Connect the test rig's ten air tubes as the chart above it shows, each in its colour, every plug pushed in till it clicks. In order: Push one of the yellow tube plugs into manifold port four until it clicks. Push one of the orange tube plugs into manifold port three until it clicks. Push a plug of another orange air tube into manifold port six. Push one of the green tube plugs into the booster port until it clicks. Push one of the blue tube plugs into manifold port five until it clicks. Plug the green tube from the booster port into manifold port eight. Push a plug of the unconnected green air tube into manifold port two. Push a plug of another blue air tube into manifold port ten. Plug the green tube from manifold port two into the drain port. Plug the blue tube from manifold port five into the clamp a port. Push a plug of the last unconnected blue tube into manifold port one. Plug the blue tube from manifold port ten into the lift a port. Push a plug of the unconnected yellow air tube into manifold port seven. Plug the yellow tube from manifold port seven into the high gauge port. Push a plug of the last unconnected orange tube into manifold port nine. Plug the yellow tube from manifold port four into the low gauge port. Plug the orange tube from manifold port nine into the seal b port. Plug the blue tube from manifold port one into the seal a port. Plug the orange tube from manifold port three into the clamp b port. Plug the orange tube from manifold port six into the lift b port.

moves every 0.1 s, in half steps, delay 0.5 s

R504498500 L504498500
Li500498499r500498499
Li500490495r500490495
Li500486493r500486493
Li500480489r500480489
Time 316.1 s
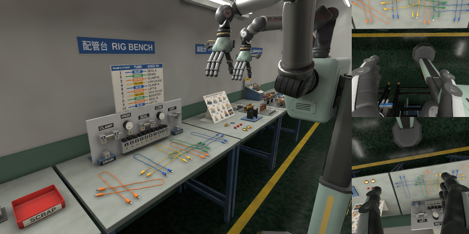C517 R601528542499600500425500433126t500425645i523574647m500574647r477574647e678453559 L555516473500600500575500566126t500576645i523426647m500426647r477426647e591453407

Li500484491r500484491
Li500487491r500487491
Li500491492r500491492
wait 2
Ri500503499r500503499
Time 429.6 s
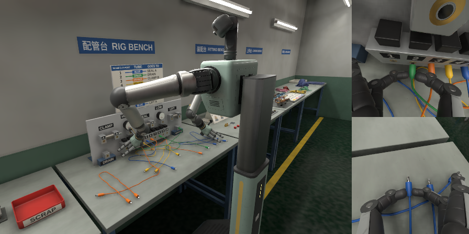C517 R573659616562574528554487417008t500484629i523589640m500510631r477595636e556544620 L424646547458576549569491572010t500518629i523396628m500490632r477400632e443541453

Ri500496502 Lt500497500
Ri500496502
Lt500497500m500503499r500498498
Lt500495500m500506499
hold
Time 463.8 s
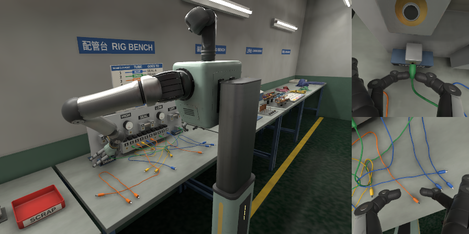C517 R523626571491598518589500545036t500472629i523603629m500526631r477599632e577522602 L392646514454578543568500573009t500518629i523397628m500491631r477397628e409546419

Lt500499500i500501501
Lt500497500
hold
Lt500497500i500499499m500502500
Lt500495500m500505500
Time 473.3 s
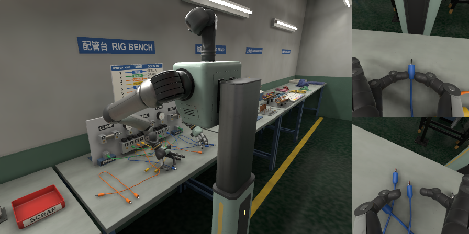C517 R554653574561573469474482405036t500472629i523603629m500526631r477599632e555542599 L492659501559574467441512420008t500516628i523398630m500490630r477398630e425564469

Li500504503r500506505
Li500504502r500507505
Lr500508506
Li500494495r500496497
Li500487491r500495496
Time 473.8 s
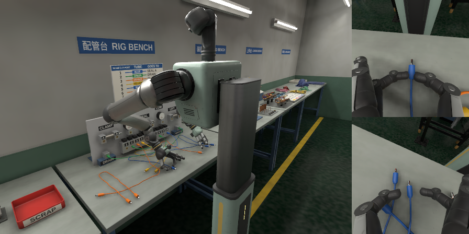C517 R554653574561573469473482405036t500472629i523603629m500526631r477599632e555542599 L492659502559574468441513420008t500516628i523408638m500490630r477401632e425564469

Li500486489r500495495
Li500489491m500526480
Lr500498498
Lr500502502
Lr500504504
hold
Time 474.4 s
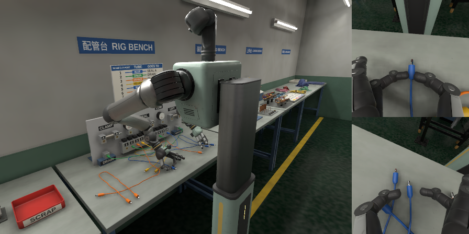C517 R554653574561573469474482405036t500472629i523603629m500526631r477599632e555542599 L492659502559574468441513420008t500515628i523404635m500490631r477399631e425564469

hold
hold
L495478496504504501500
L489452496510510502500
L478428495525522502500
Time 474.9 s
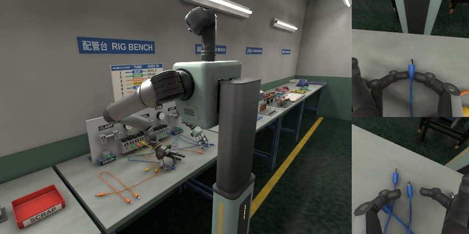C517 R554653574561573469474482405036t500472629i523603629m500526631r477599632e555542599 L492659502559574467441512420008t500515628i523397628m500490631r477399631e425564469

L467414495540536501500
L455412495546546503500
L447420492545550505500e464416466
L443428492544554509500
L440436493543554511500
L437444492540556512500
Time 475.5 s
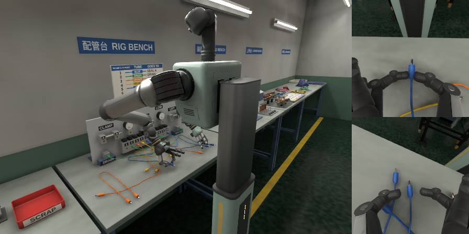C517 R554653574561573469473482405036t500472629i523603629m500526631r477599632e555542599 L490650501556577470434519427007t500515628i523396628m500490631r477401632e421558466

L435450489538558513500
L434456488535558516500
R501498498 L433462490531558519500
L435468491529560520500e493456454
L433470490528562522500e498462452
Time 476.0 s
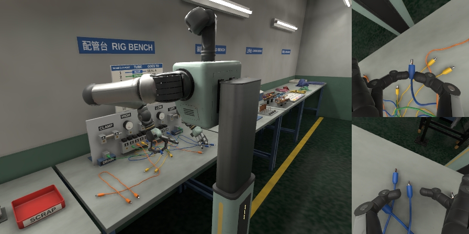C517 R554653574561573469473482405036t500472629i523603629m500526631r477599632e555542599 L475629501539591484409535478007t500515628i523396628m500490631r477401632e411536455

L432474492524562525500e499470454
L432480492522562526500e500480452
L432484492518562529500e499486450
L432488492516560530500e500492451
L433492495515560532500e503496454
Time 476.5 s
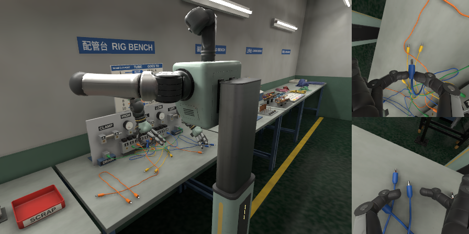C517 R554653574561573469473482405036t500472629i523603629m500526631r477599632e555542599 L456618499519598499410518539007t500515628i523396628m500490631r477401632e407523441

L434494497512562535500
L437498496508560538500
L436502498506558539500
L439506501503558540500
L439510506501558541500
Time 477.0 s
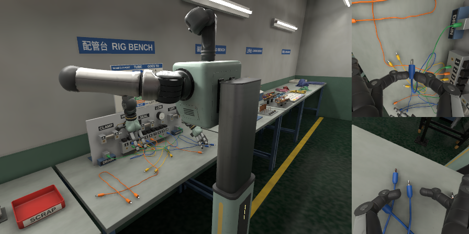C517 R554652574561573469473482405036t500472629i523603629m500526631r477599632e555542599 L437613497498599514446488584007t500515628i523396628m500490631r477401633e407517427

L441514508498556542500
L442516511495552543500e505518478
L445516514493550545500e501516487
L449516518492544542500e500516496
L455516525493536534500
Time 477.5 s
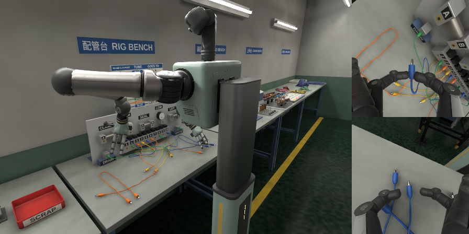C517 R554653574561573469473482405036t500472629i523603629m500526631r477599632e555542599 L419613498477593528507472596007t500515628i523396628m500490631r477401633e408519415

L461512527495526524500
L467508528498514514500
L476504523
L488500513
hold
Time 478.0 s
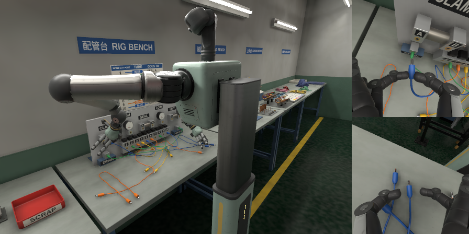C517 R554653574561573469473482405036t500472629i523603629m500526631r477599632e555542599 L402618502458582539558491581007t500515628i523396628m500490631r477401633e409524410

hold
hold
L502498501
L502498501
hold
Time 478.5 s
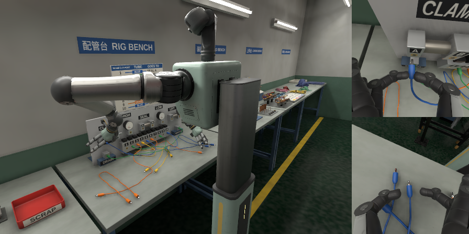C517 R554653574561573469474482405036t500472629i523603629m500526631r477599632e555542599 L394620508454577543568500573007t500515628i523396628m500490631r477401633e408526413

hold
hold
R498502495497500501500t500502500m500498500r500504497 L501498503502502501500
R496508490493500501500t500505500m500495500 L500498506503504503500
R496512490493498501500 L498500506501504503500
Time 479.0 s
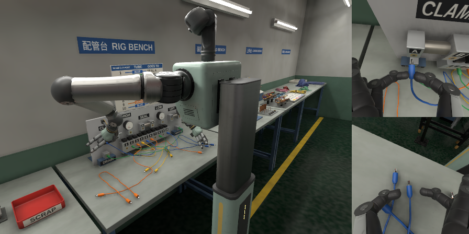C517 R554652574561573469473482405036t500472629i523603629m500526631r477599632e555542599 L394620509454577543568500573007t500515628i523396628m500490631r477401633e408526413

R499516493495498502500m500495500 L496500505
R500516496t500503500m500495500 L495498507
R503514499m500495500 L495498507
R502512501t500503500m500495500 L493498508
R503508499t500503500m500495500 L493498508
